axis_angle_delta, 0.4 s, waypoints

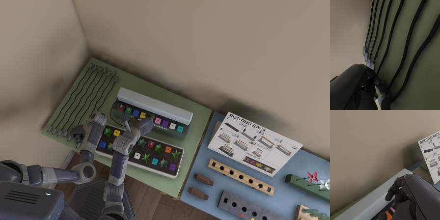R 570 -88 310, 56 44 -71, 62 -79 0, 13, tips 17 28 106, 17 67 108, 6 44 74, -10 40 66, -21 39 59. L 369 228 2, -63 -8 -77, 2 -100 9, 2, tips 17 -34 106, 19 -58 107, 6 -43 71, -10 -40 63, -21 -40 56. Base. Camera 201 -271 1477, 36 7 -93, 40 -91 8

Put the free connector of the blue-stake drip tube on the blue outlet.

right position: 0.0 0.0 0.0; gripper: 1.3; thumb: 0.0 0.0 0.0; middle: 0.0 0.0 0.0; ring: 0.0 0.0 0.0; little: 0.1 0.0 0.0
left position: -0.1 0.1 0.3; rotation: -0.34 0.94 0.01 0.2; gripper: 0.0; thumb: 0.4 -2.3 -1.4; index: 0.4 2.1 -1.2; middle: 0.0 0.0 -0.5; ring: 0.0 0.0 -0.4; little: 0.0 -0.1 -0.3
base: 0.0 0.0 0.0
